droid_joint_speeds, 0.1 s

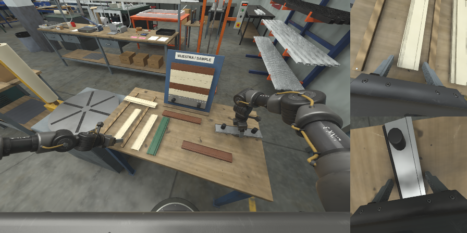R joints 81 29 -118 57 -70 -3 41, 586 -443 17, -5 -30 -95, -99 17 0, 85. L joints 73 64 -118 106 -11 -26 -86, 520 384 20, 56 -18 -81, -31 -95 0, 76. Torso joints 825. Base. Head 0 49. Camera 129 0 678, 66 0 -75, 0 -100 0

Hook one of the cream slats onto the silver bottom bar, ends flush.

[0.00, 0.00, 0.00, 0.00, 0.00, 0.00, 0.00, 0.22, -0.03, -0.01, 0.00, -0.01, 0.03, 0.00, -0.02, 0.31, 0.000, 0.000, 0.000, 0.00, 0.00, 0.00]
